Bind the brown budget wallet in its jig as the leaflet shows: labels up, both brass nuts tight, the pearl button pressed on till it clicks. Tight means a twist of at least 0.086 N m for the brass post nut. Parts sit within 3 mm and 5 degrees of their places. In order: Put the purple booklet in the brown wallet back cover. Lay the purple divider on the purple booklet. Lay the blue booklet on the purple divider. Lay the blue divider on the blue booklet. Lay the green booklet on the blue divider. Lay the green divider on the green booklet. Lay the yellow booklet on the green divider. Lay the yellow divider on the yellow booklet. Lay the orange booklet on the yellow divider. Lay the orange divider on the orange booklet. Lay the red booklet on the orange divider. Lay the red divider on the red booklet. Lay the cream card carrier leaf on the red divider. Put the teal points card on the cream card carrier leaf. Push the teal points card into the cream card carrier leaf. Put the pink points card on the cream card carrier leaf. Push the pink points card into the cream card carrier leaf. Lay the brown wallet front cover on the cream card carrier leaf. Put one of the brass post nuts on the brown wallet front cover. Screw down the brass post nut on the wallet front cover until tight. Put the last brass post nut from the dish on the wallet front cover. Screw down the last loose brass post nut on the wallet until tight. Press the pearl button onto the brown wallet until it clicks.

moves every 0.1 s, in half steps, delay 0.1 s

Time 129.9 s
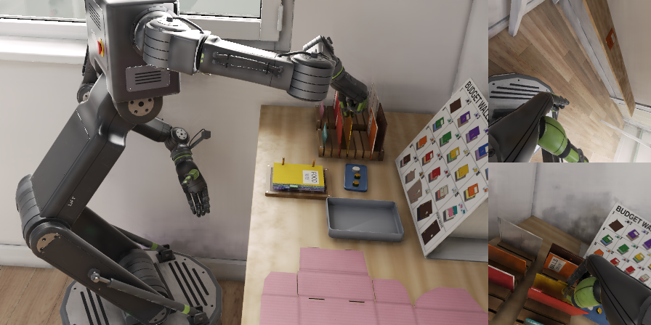C530 R585675626502599517599500487000t515541624i517552625m506544570r490540562l479540556e544617547 L478748622503507400446416492096t515512623i521394624m504394625r487393622l472396602e397684663

R495418498501502502500
R492412490500506504500m500500497r500501497l500501498e502454495
R488420481499512509500
R484436470500518515500m500500497l500501498
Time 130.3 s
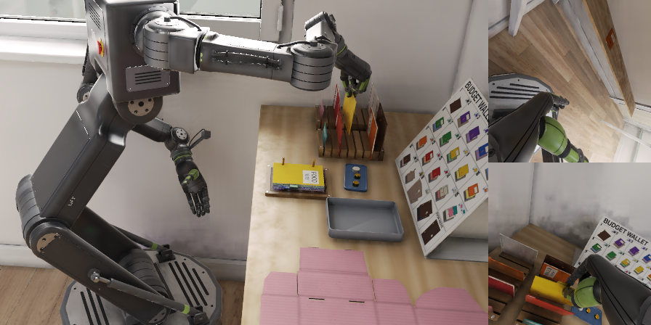C530 R584657625501599517599502484000t515541624i517552625m506544566r490540558l478540553e544607545 L478748622503507400446416492096t515512623i521394624m504394625r487393622l472396602e397684663

R481456463502522521500
R478470457503526523500m500501498r500501499l500501499
R475480454503528523500
R475488454505528524500
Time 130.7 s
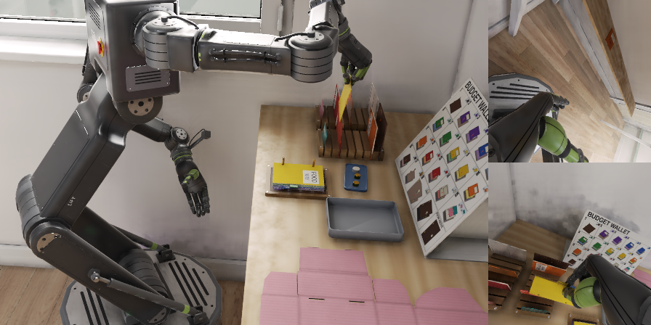C530 R580648616489597520593517467000t515541624i517552625m506545563r490541557l478541552e543604540 L478748622503507400446416492096t515512623i521394624m504394625r487393622l472396602e397684663

R474492452507530523500t502510496r500501499
R474496450507530523500
R474498450507528523500
R474500450509528522500
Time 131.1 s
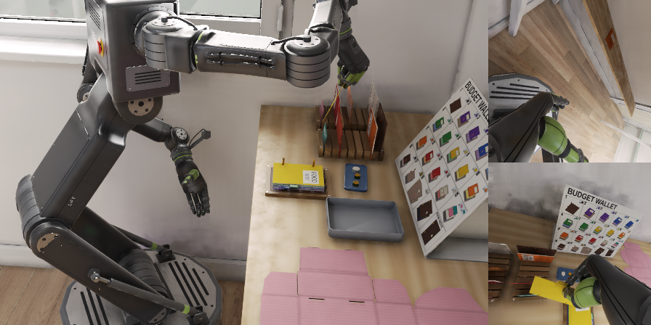C530 R574647607480594528581532451000t515541624i517552625m506545563r490542556l478542551e541604534 L478748622503507400446416492096t515512623i521394624m504394625r487393622l472396602e397684663

R474502450511528522500
R474506450513528521500
R474508450512528519500
R474508450514528518500
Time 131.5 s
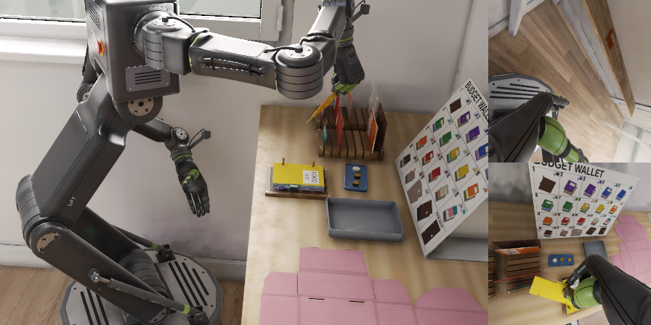C530 R569648597472587541562548439000t515540624i517552625m506545563r490542556l478542551e536606524 L478748622503507400446416492096t515512623i521394624m504394625r487393622l472396602e397684663

R472510453514528518500
R472514453516528517500
R472516453517528517500
R472518453517528517500
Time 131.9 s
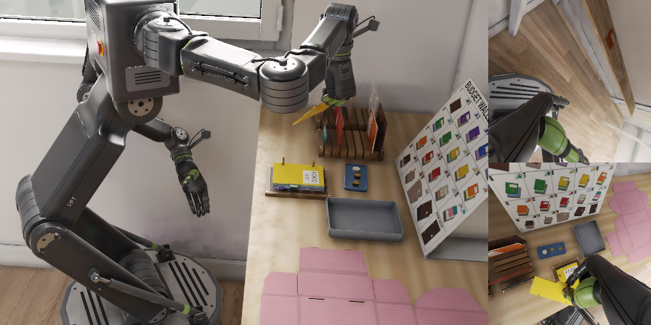C530 R562651585472577558538564434000t515540624i517552625m506545563r490542556l478542551e525609509 L478748621503507400446416492096t515512623i521394624m504394625r487393622l472396602e397684663

R472518453519528514500
R473520455520528513500
R473524455520528511500
R476528456520528511500
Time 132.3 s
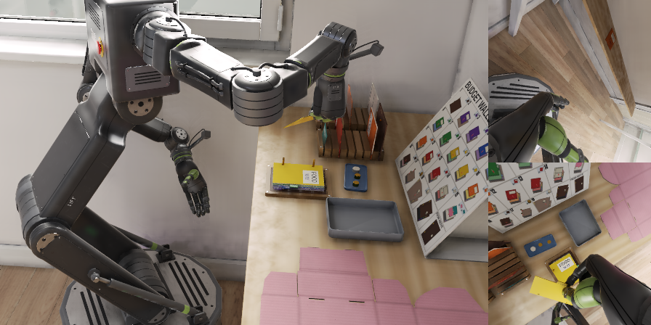C530 R557654577478566572520575437000t515540624i517552625m506545563r490542556l478542551e515609500 L478748621503507400446416492096t515512623i521394624m504394625r487393622l472396602e397684663

R475530458521528509500
R475532458521528509500
R475534460523528508500
R477536464522528506500e430488472
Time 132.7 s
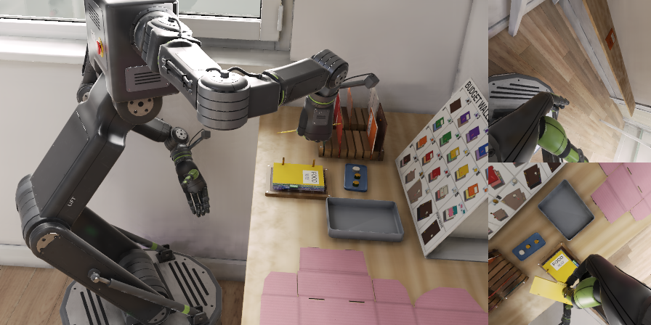C530 R552661567491552585501585448000t515540624i517552625m506545563r490542556l478542551e499607491 L478748621503507400445417492096t515512623i521394624m504394625r487393622l472396602e397684663

R478540466521528504500e435490479
R479544470523528504500e441492483
R480554471520526503500
R483564474518524501500
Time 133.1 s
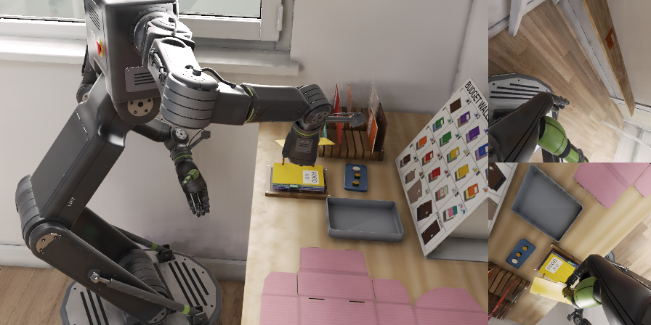C530 R547670559510535593487593467000t515540624i517552625m506545563r490542556l478542551e483604486 L478748621503507400445417492096t515512623i521394624m504394625r487393622l472396602e397684663

R487566477514518503500
R491560484509512501500
R494546491504506500500
R497526499
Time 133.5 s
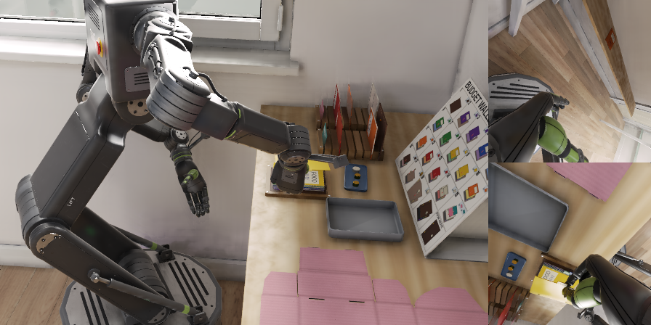C530 R545684555521526594483596478000t515541624i517552625m506545563r490542556l478542551e483605486 L478748621503507400445417492096t515512623i521394624m504394625r487393622l472396602e397684663

R501510502500502500500
hold
R499500503
hold
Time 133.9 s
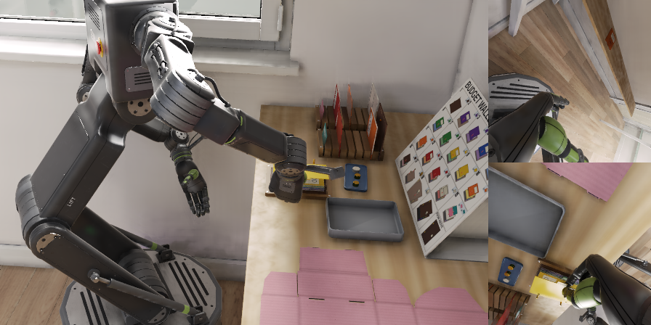C530 R545686554522525594483596478000t515540624i517552625m506545563r490542556l478542551e484605486 L478748621503507400445417492096t515512623i521394624m504394625r487393622l472396602e397684663

hold
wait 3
R502498506
hold
hold
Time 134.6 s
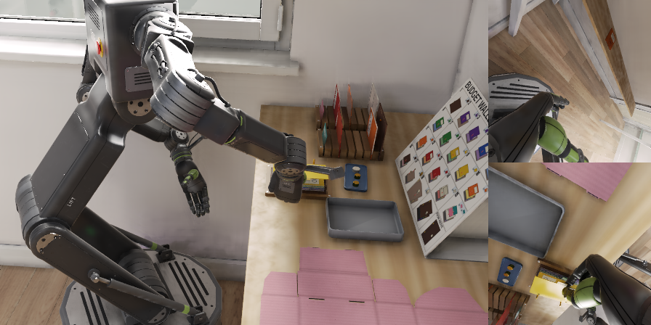C530 R545686555522525594483596478000t515541624i517552625m506545563r490542556l478542551e484605486 L478748621503507400445417492096t515512623i521394624m504394625r487393622l472396602e397684663

hold
R500498511t503510497i501490496r499501500l500500499
R500498522
R502498532498500501500
